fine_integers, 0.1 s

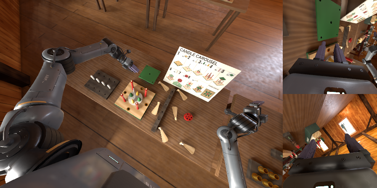R 620 -486 253, 73 -61 -31, 68 56 48, 94. L 589 296 116, 11 -74 -66, -14 -67 73, 30. Base. Head 30 69. Camera 209 28 772, 31 18 -93, 50 -87 0
61989,-48622,25274,10862,15440,-1186,9400,58883,29595,11556,22950,-1060,1995,2961,0,0,0,5244,12000

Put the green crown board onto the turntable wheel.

61951,-48634,25253,10863,15439,-1190,9400,59972,30459,9217,22336,601,2969,2961,-1,-28,4,5244,12000
